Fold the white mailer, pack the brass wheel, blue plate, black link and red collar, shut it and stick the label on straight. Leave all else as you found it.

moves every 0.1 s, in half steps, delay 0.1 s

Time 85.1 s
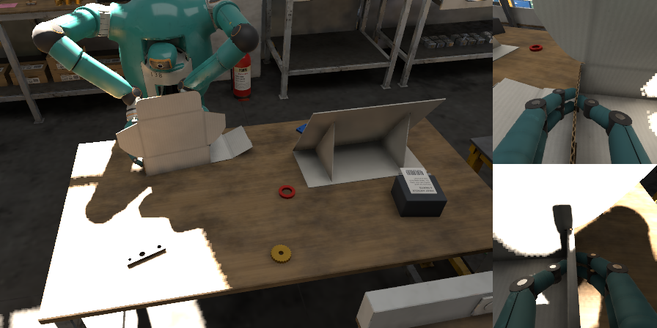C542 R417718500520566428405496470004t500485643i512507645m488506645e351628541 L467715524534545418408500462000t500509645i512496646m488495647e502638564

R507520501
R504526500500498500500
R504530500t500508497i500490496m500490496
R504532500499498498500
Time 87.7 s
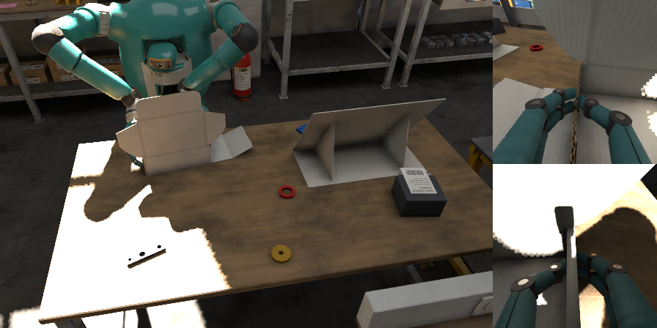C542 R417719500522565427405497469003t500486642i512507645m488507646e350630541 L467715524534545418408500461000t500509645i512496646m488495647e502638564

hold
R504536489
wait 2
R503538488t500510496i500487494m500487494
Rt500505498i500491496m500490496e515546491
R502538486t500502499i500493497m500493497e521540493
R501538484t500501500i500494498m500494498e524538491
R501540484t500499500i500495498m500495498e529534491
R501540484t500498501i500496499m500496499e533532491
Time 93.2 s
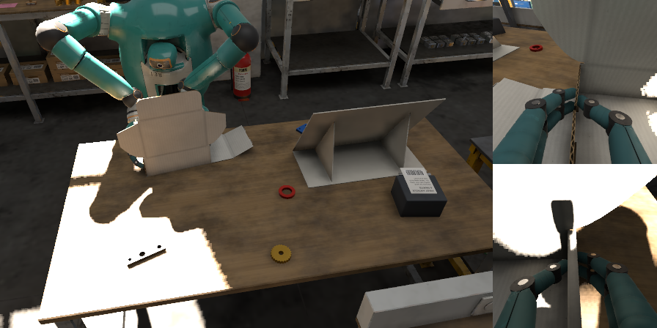C542 R418719499521566428405495468005t500485644i512508647m488507646e354627541 L467715524534545417408500462000t500510645i512496646m488495647e502638564

Ri500493497
R500504500491502500500t500505499m500493498
Ri500494498m500494498
R500506500t500506498 Lt500480490i500515493m500516492
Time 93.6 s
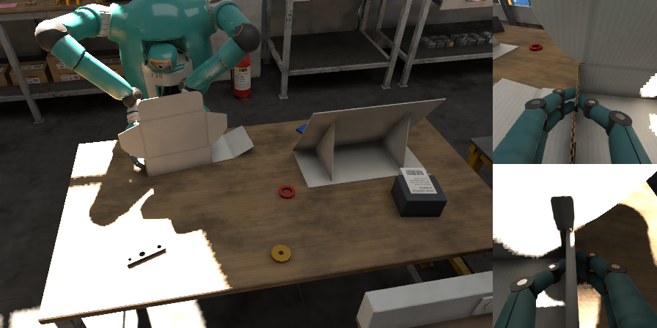C542 R418719498520568429406495467005t500483644i512506646m488506646e354626541 L467715524534546418408499462000t500510645i512496646m488495647e503638564

Rt500512495i500490496m500490496 L499510498t500491496i500507497m500507497
R500510500t500519491i500485492m500485492 L499512498t500501500i500499500m500499500
R500510500 L500514500t500502500i500498500m500498500
R500510500t500519491i500484492m500485492 Lt500503500i500497500m500497500
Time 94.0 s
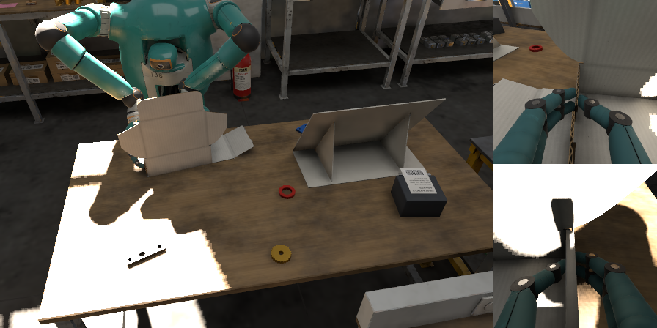C542 R418719498520567429406494468004t500484644i512506647m488505647e354626541 L467715524534545417408499462000t500511645i512495647m488494647e502638564

R500512500i500485493 L501514497t500503499i500497499m500496499
Rm500485493 Lt500507500i500491500m500490500
L502512499t500505500i500491500
L501512502t500502501m500494500
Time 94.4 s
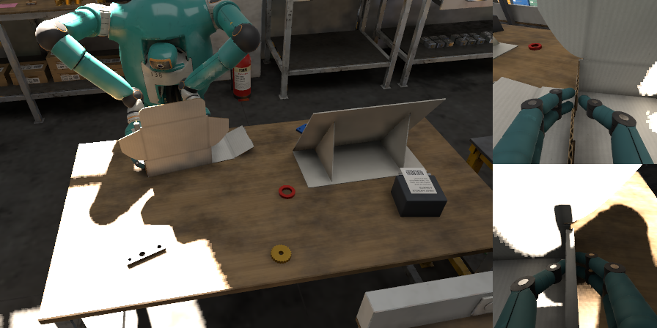C542 R418719498520567429405495468003t500484644i512505646m488505646e354626541 L467716524533546418407499462007t500515645i512491646m488490647e502638564

L499512503
L499510503
Lt500501500
L504506498t500501500
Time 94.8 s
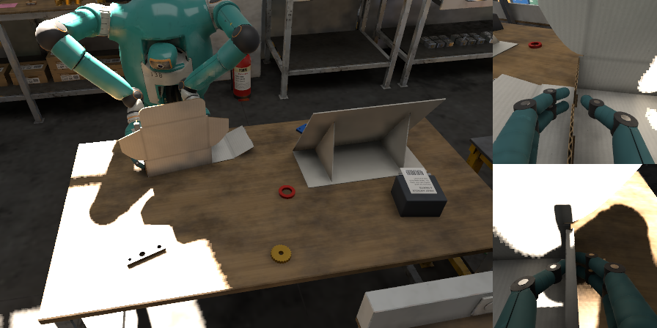C542 R418719498520568429405495468003t500484644i512505646m488505646e354626541 L466716525533546418407498462016t500517646i512484646m488484647e502639564

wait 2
Lt500498500i500501500m500502500
L504506494t500495500i500504500m500505500
L504508494t500494500
L503508496t500494500i500504500m500505500
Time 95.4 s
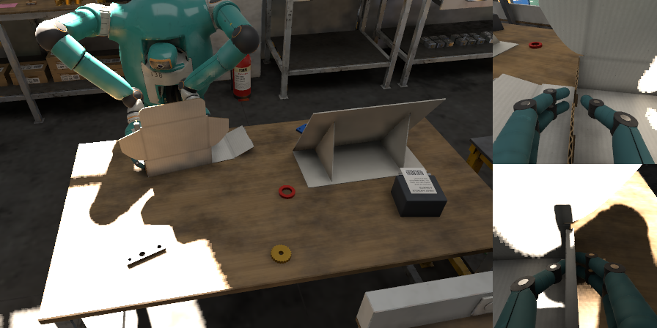C542 R418719498520568429405495468003t500484644i512505646m488505646e354626541 L466716525533546418407498462014t500516646i512485646m488485647e502639564

Lt500494500i500505500m500505500
Lt500495500m500505500
L505508496t500495500i500505500m500505500
Lt500499500i500505500m500501500
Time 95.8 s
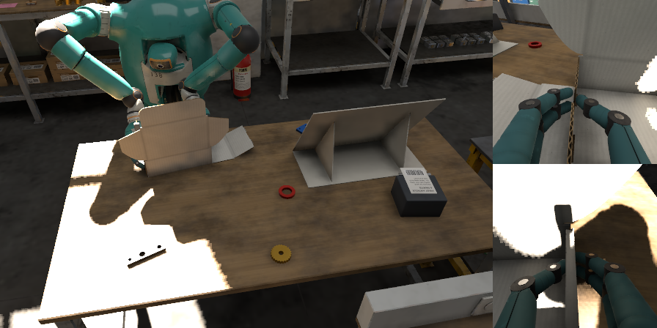C542 R418719498520568429405495468003t500484644i512505646m488505646e354626541 L466717526533546418407498462002t500509646i512490646m488491647e502639564

Li500505500
Lt500494497i500503499m500506498
L505508496t500484492i500508495m500512494
Lt500477487i500514492m500518491
Lt500476486i500516491m500519490
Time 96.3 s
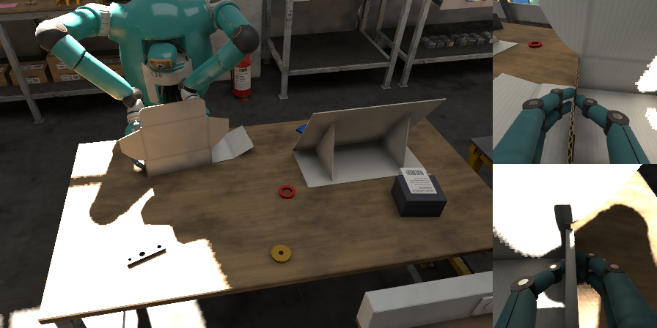C542 R418719498520568429405495468003t500484644i512505646m488505646e354626541 L466717525533547418407498462000t500507645i512493646m488492647e502639564

Lm500519491
hold
L505506496
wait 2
R500506500 L504508498500498496500
R500504500 L504510498501498497500
R501502502495500504500 L502512499503500496500
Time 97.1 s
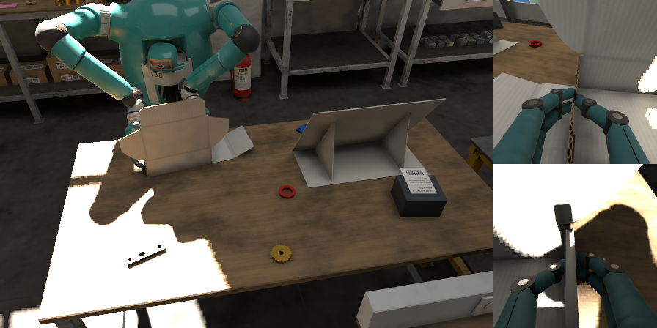C542 R418719498520568429405495468003t500484644i512505646m488505647e354626541 L466717526533548418408498462000t500507645i512493646m488492647e502639564

R503502501493500508500 L503514501503500496500
R504506500 L503514501504498498500
R504508500 L504516503504498498500
L503514501
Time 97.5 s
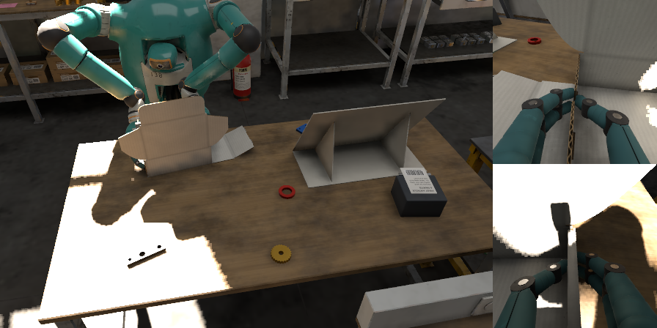C542 R418719498518567428406491467003t500484644i512506647m488504646e355626541 L466718526532550420408498462000t500507645i512493646m488492647e503639564

hold
hold
R504508500t500515493i500488495m500489495 L503510501t500488495i500508497m500510496
R506508499t500512495i500491496m500491496 L503508501t500499500i500501500m500501500
Rt500510496i500492497m500493497 L501508502t500501500i500499500m500499500
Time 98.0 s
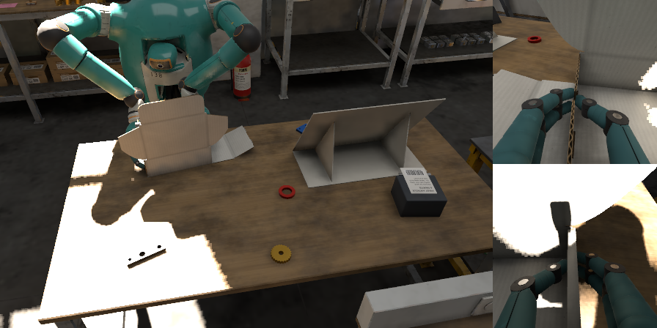C542 R418719498518567428406491467004t500484644i512506647m488504647e355626541 L466718526532551420408498462000t500507645i512493646m488492647e503639565

R508510498t500509497i500493498m500494498 L502506504t500502500i500497500m500497500
Rt500508498i500494498 L500506504t500503499i500496499m500496499
R506510499496502502500t500507498m500495498 L500506504t500508499i500493499m500493499
Rt500506498 Lt500509499i500493500
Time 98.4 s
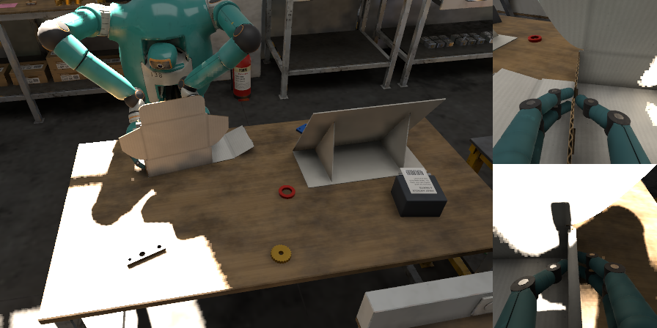C542 R419719498518567428406491467005t500484644i512507647m488505647e356626541 L466718527532551420408499462003t500510646i512490646m488490647e503639565

Ri500494498 Lt500508500i500496501m500496500
Lt500505500
Rt500505498i500495498m500495498 Lt500503500
hold
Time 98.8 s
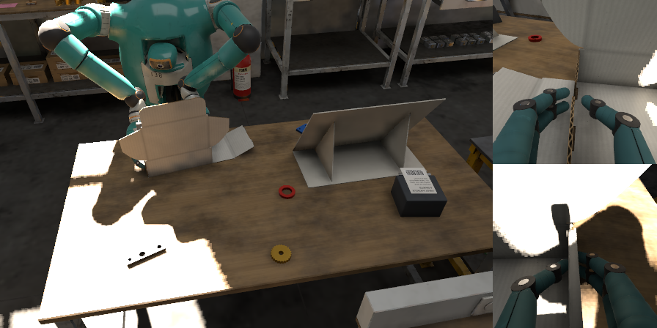C542 R419719498518567428406490467005t500484644i512507647m488506647e356626541 L466718528532551420408499462017t500519645i512484646m488484646e503639564

R504516498496502500500
R505522497 Lt500499500
R505528497493502499500t500503499i500493497m500494497 Lt500499501
R505530497 Lt500498501
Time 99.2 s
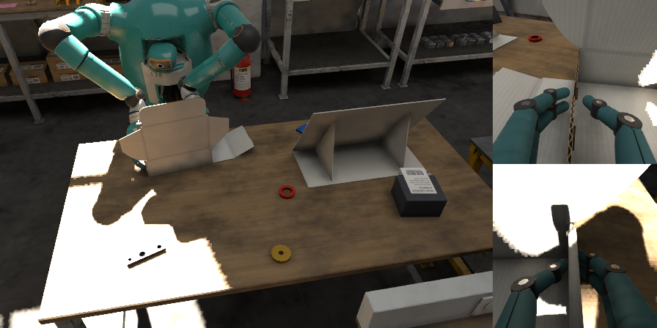C542 R419719498518567428406491468005t500484644i512507647m488506647e356626541 L466718528532551420408499462019t500520645i512484646m488484647e503639564

R503532496 Lt500498501
R505534496491500500500 Lt500498500
R505534496488500499500 Lt500498500
hold
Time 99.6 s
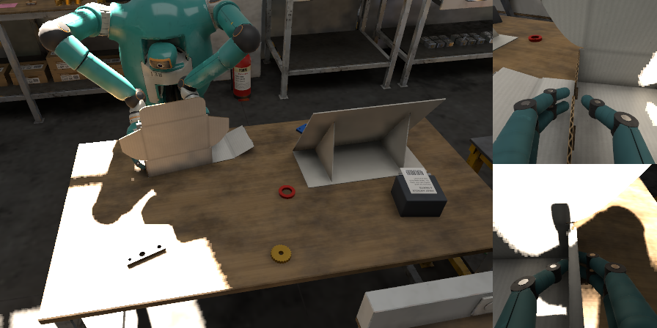C542 R419720498518567428406491468005t500484644i512507647m488506647e356627540 L465718528532551420408499462016t500518646i512484646m488484647e503639565

R504534494488502499500
R506532493486502498500
hold
R505532491486500498500
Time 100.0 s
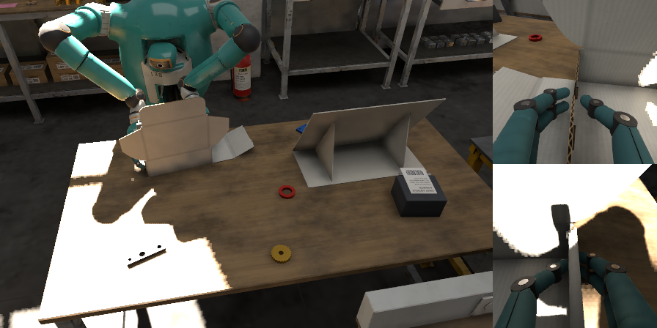C542 R419720498518567428406491468005t500484644i512507647m488506647e356627540 L465718528532552421408498462015t500517646i512484646m488484647e503639565

R505530491483500497500
hold
hold
Lt500500499
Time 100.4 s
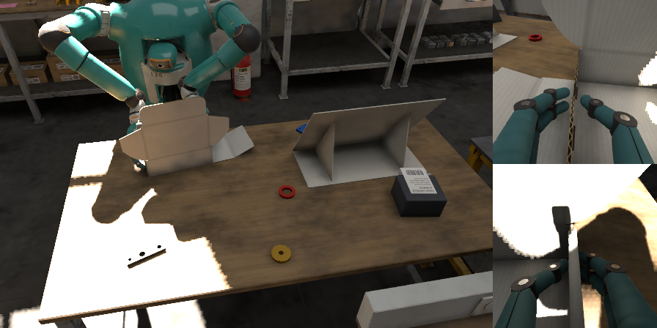C542 R419719498519566428406492468005t500484644i512507647m488506647e356628540 L465718528532552421408498462015t500517646i512484646m488484647e503639564

R503530492484502499500 L504504494 B500499501
L503504492497502495500 B500497503
R501530493484504499500 L502504490 B499495507
R497530493484506499500 L503506488498504496500 B499492510
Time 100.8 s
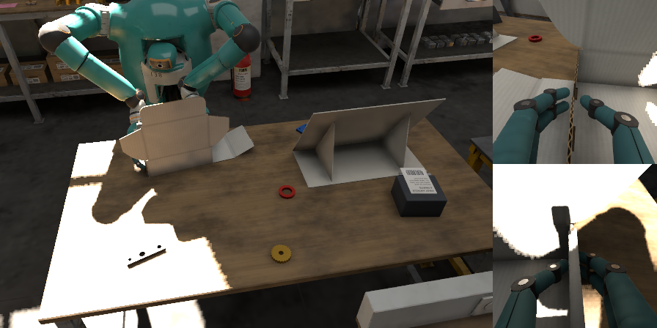C542 R419719498519566427406491468005t500484644i512507647m488506647e356628540 L465718528532551420407499462015t500516645i512484646m488484647e503639565

R497530495486506498500 L503506488498506496500 B499490513
R496530495486508498500 L502506486498506496500 B499488516
R495530494484508499500 L502506486498506496500t500501501 B499487518
R495530494484508499500 L504506485498508496500 B499485519
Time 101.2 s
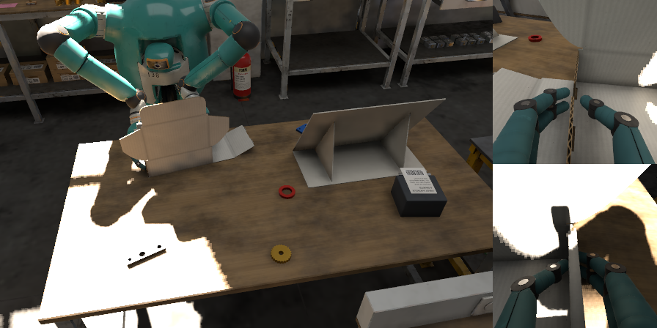C542 R419719498518566427406491468006t500484644i512507647m488506647e356628537 L466718528532551420408499462015t500516645i512484646m488484647e503638568

R496530495486508498500 L504506485498508496500 B499485519
R493530494486508498500 L503506483498508496500 B499485519
R493530494486508498500 L503506483498508496500 B499485519
R495530494486508498500 L504506485498506496500 B499486518
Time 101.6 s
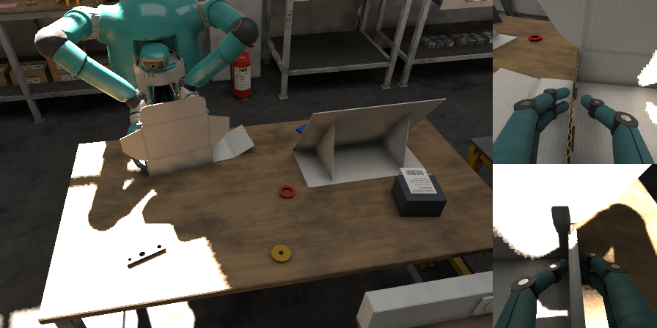C542 R419719498519566427406491468006t500484644i512507647m488506647e356629533 L465718528532551420407498462016t500517646i512484646m488484647e502637573

R495530494486508498500 L504506485498506496500 B499488516
R497530493486506498500 L503506488498506496500 B499490513
R497530493486504498500 L504506489 B499492511
L505506491498502496500 B500495508
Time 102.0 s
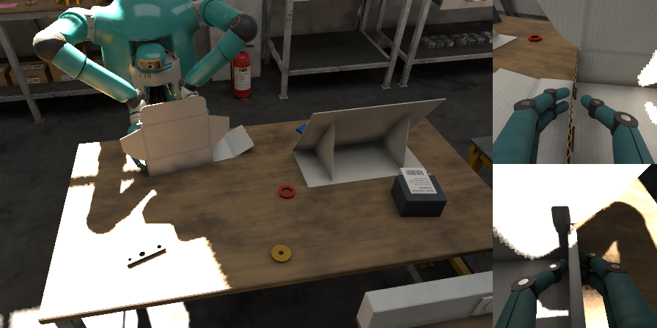C542 R420719498519566427406491468005t500484644i512507647m488506647e356629529 L465718528532551420407498462016t500517646i512484646m488484647e501636578

R499530494486502498500 Lt500499500 B500497504
hold
R503532492
L504506494
hold
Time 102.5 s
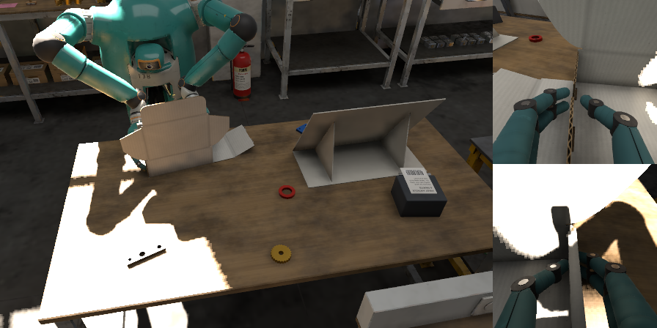C542 R420719498519566427406491468006t500484644i512507647m488506647e356630528 L466718528532551420408499462015t500516646i512484646m488484647e500635579

hold
L502500499500500500500t500509499i500492500m500492500
L500498500t500520499i500483500m500483500
L501498497t500524498i500483500m500483500
Lt500520498
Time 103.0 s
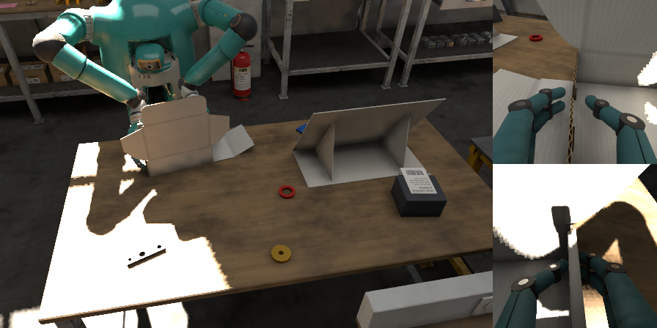C542 R420720498519566427406491468005t500484644i512507647m488506647e356630528 L465717529532551420408498462037t500529645i512475646m488475647e501635579

L503500496t500513498
L504496498503500501500t500507499
L503478505519502507500t500502500
L501456513536502512500t500493502
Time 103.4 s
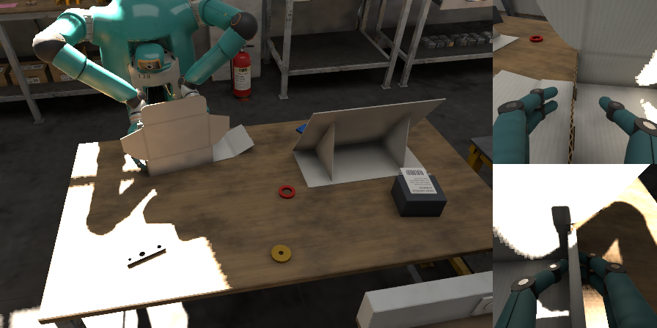C542 R420720498519566427406492468005t500484644i512507647m488506647e356630528 L465716529532553421408499462061t500545643i512467646m488466647e501634579

R500534491 L503440521550502517500t500491502
L509438524554504521500t500491502e528388571
L539452526552504522500e542412584
L574472525546502518500e551450586
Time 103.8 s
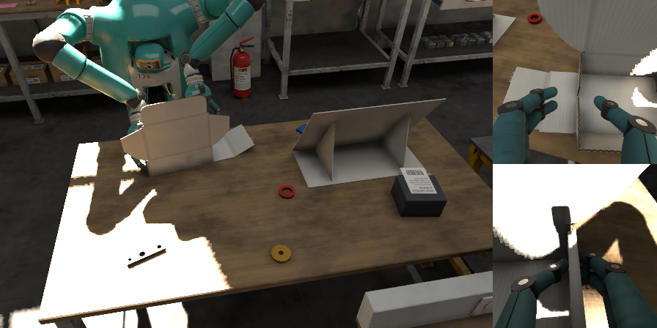C542 R420720498519566427406492468005t500484644i512507647m488506647e356630528 L467703535522580444407500464053t500536645i512466646m488466647e507614591

L601498523534502515500e559484585
L616514521525502511500
L621524519521500508500
L621526519521500508500
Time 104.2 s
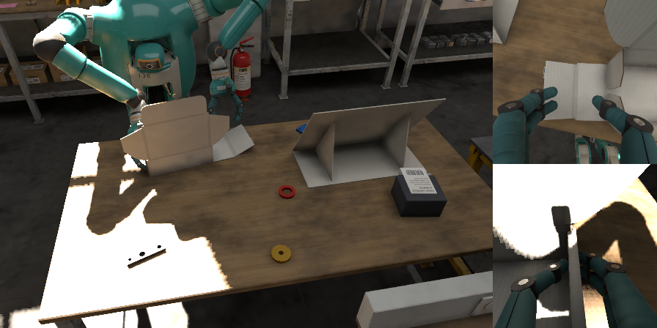C542 R420720498519566427406491468005t500484644i512507647m488506647e356629529 L488703541513592464406500465051t500535646i512466646m488466647e519608609

L621524519519500507500
L619522518519500507500e528522540
L596518513516502506500e516514526
L570514507511502504500
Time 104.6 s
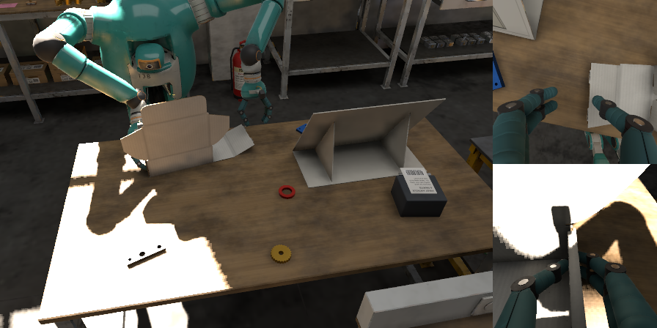C542 R420720498519566427406491468005t500484644i512507647m488506647e356630528 L514707545508597477407499465051t500535646i512466646m488466647e528613620

R500532491 L538506502505500502500
hold
L503504496
hold
L502504495
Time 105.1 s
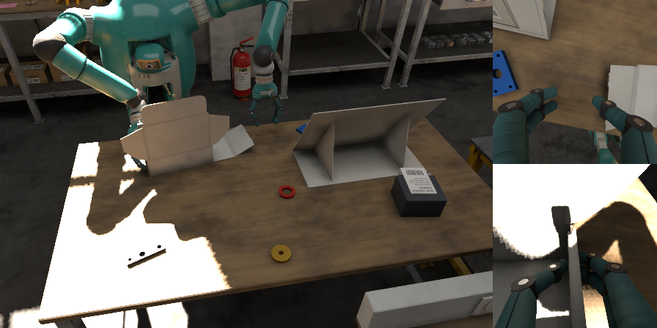C542 R420720498519566427406491468005t500484644i512507647m488506647e356630528 L520708547506598480406499465051t500535646i512466646m488466647e529615622

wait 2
Le510520507
Le517534512
Le518538514
Le514534511
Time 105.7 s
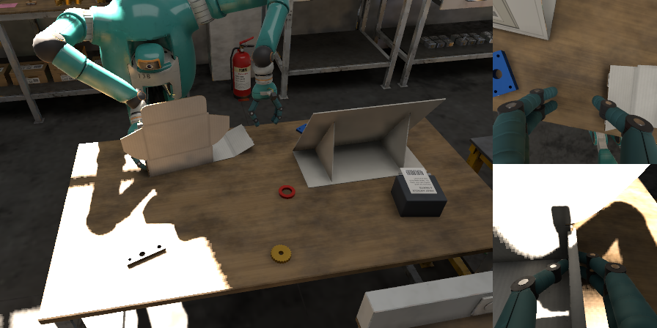C542 R420720498519566427406491468005t500484644i512507647m488506647e356630528 L520708546506598480406499465051t500535646i512466646m488466647e531619623

Le512532512
Le511534510
Le511534508
R500534491 Le510532507
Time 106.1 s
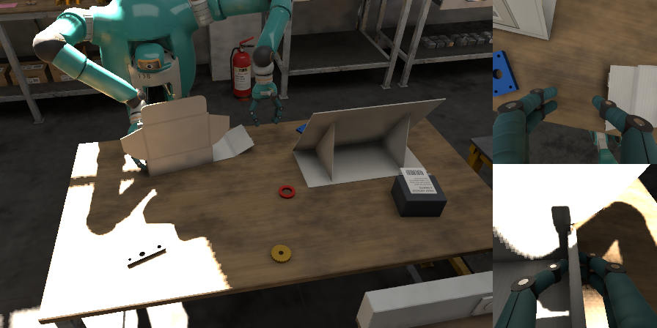C542 R420720498519566427406491468005t500484644i512507647m488506647e356630529 L520708546506598480406499465051t500535646i512466646m488466647e534626626

Le510536507
L502502495e508534507
Le504524505
hold
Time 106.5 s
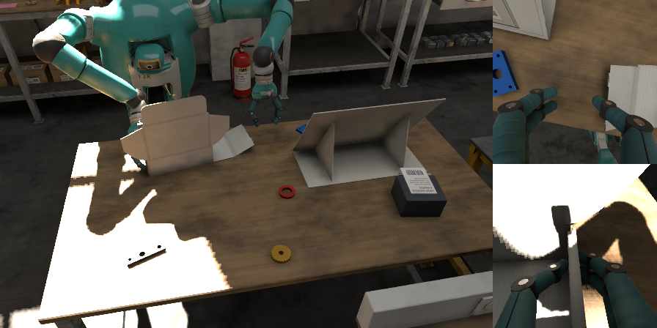C542 R420720498519566427406491468005t500484644i512507647m488506647e356630528 L520708547506598480406499465051t500535646i512466646m488466647e536633628

L502504495502502499500
L502504495
L500504496500500500500
Lt500499500m500501500
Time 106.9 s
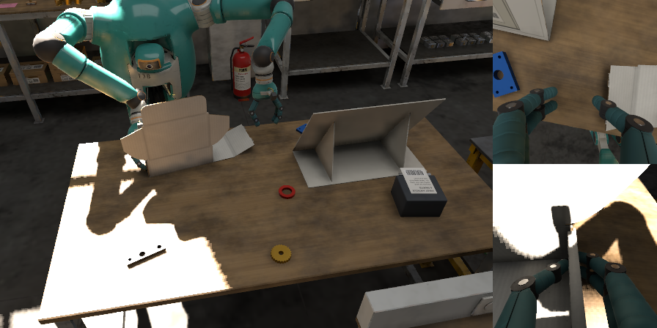C542 R420720498519566427406491468005t500484644i512507647m488506647e356630528 L520708546507598480406499465051t500535646i512466646m488466647e536634628

L489498492t500490500i500509500m500509500
L468490484t500498500i500501500m500502500
L442480474t500494498i500504499m500505499
L422474470t500494500i500505500m500505500
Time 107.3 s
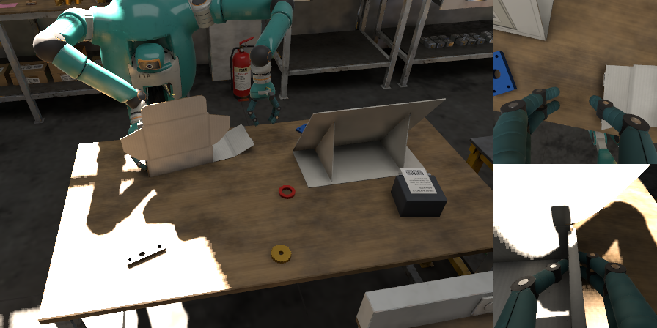C542 R420720498519566427406491468005t500484644i512507647m488506647e356630528 L517707545507598480406499465041t500529646i512471646m488471647e536634626

L411470466t500495500i500504500m500505500
L410470467t500496501i500504501m500504501
L412474462496500497500t500498500i500504500m500504500
L414480456487500495500t500497500i500502500m500502500
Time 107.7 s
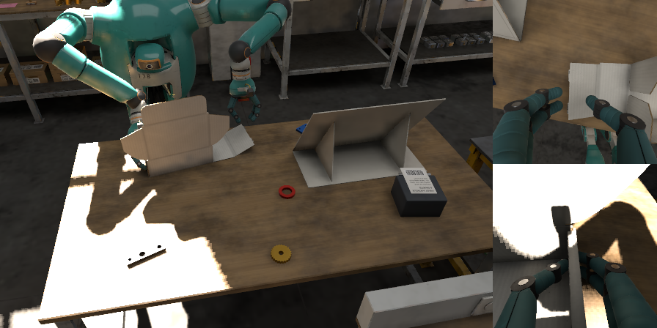C542 R420720498519566427406491468005t500484644i512507647m488506647e356630528 L498700540507598480406499465033t500525645i512474646m488475647e532633616

L415492449475498489500t500493498i500504499m500505499e469494444
L418502443465498486500t500499500i500502500m500501500
L426514442461500483500t500502500
L437528445463500486500
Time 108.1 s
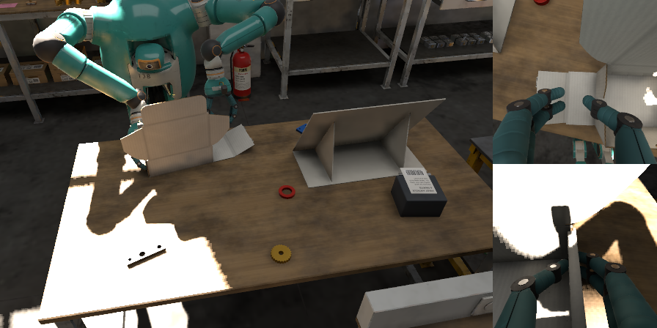C542 R420720498519566427406491468005t500484644i512507647m488506647e356630528 L479697530514592464407500464025t500520645i512477646m488479646e524632603

L458540458473500490500
L484552474
L501554484496500500500
L508552488
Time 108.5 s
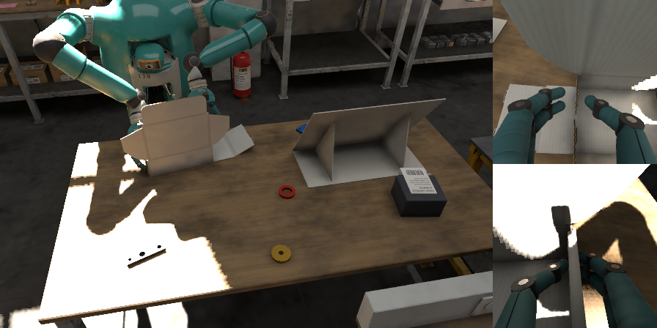C542 R420720498519566427406491468005t500484644i512507647m488506647e356630528 L470704522521582447407501464028t500523645i512478646m488478647e518640593

L507536490
L504518494
R498534492
hold
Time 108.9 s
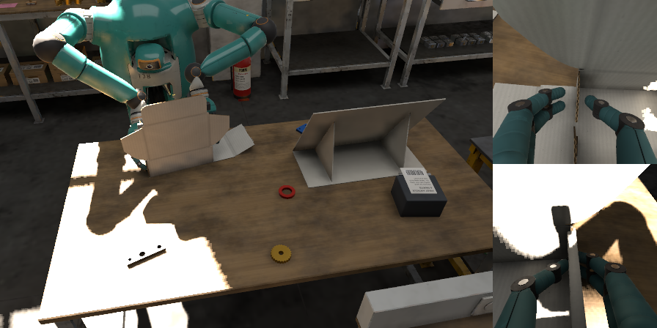C542 R420720498519566427406492468005t500484644i512507647m488506647e356630528 L470711520520582446407500464028t500524645i512478646m488478647e518644593

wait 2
L502504495
L503506492
hold
L502506495
hold
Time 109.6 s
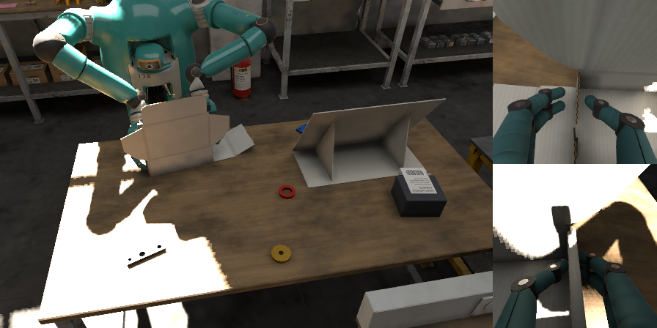C542 R420720498519566427406492468005t500484644i512507647m488506647e356630528 L471712520520582446407500464028t500524645i512478646m488478647e518644593

hold
L497502493t500498500i500502500m500503500
L491502491t500496500i500504500m500505500
Lt500496500i500505500m500505500
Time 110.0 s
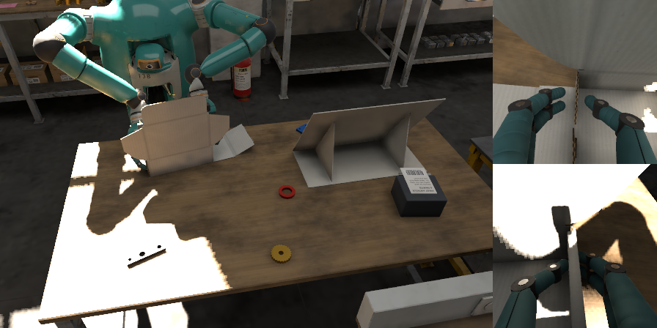C542 R420720498519566427406492468005t500484644i512507647m488506647e356630528 L470712520520582446407500464027t500523645i512479646m488479647e518645593

Lt500496500i500504500m500505500
Lt500496500i500505500m500505500
L501504497t500496500i500505500m500505500
Lt500496500m500505500
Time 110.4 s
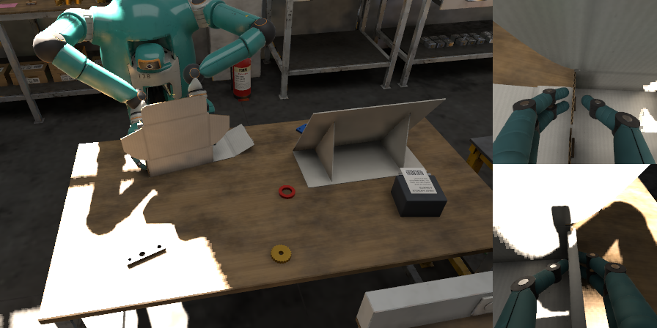C542 R420720498519566427406492468005t500484644i512507647m488506647e356630528 L469712519520582446407500464016t500518645i512484646m488485647e517645592

Lt500496500i500505500m500505500
Lt500496500i500505500m500505500
Lt500496500i500505500m500506500
Lt500496500i500505500m500506500
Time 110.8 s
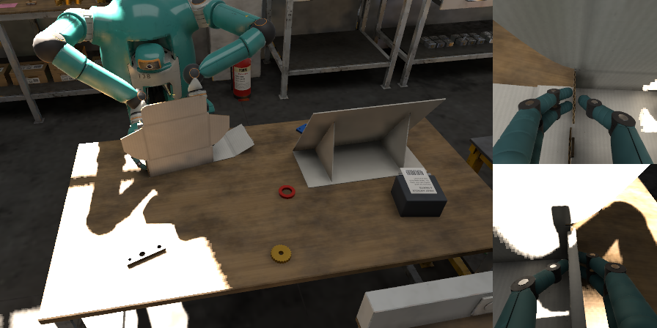C542 R420720498519566427406492468005t500484644i512507647m488506647e356630528 L469712520520582446407500464006t500513645i512489647m488490647e517645592

Lt500496500i500505500
Lt500496500i500505500
Lt500493497i500506498m500507497
Lt500485492i500512494m500513493
Lt500478487i500517490m500518490
hold
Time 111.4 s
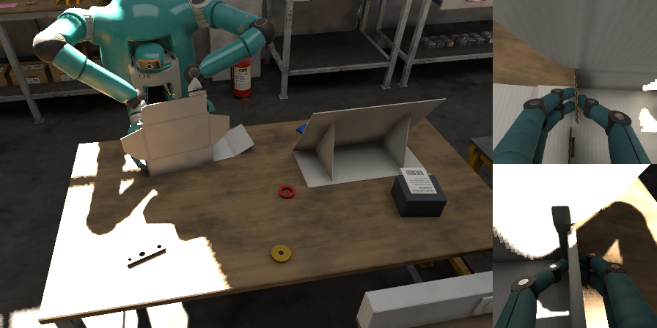C542 R420720498519566427406492468005t500484644i512507647m488506647e356630528 L469712520520582446407500464000t500510645i512493647m488495647e517645592

Lt500478488i500517491m500518491
Lt500479488
L502502495
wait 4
L501504497497500499500
L500504500495500498500
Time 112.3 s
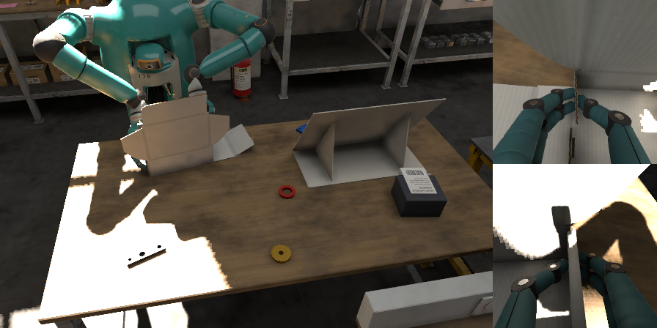C542 R420720498519566427406492468005t500484644i512507647m488506647e356630528 L469712519521582446407500464000t500509645i512494646m488495646e517645592

L499506503492500497500
L497508504492500497500
L496508502494500496500e499502498
L498508501495500498500e498500496
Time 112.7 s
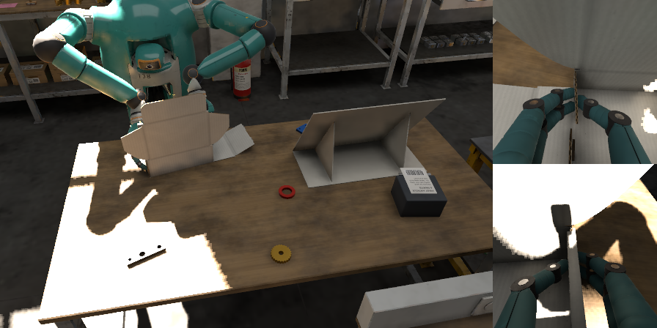C542 R420720498519566427406492467005t500484644i512507647m488506647e356630528 L469713521523578441407500464000t500509645i512494646m488495646e517646592

hold
hold
L501504497500500500500
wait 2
Lt500484492i500513494m500514494
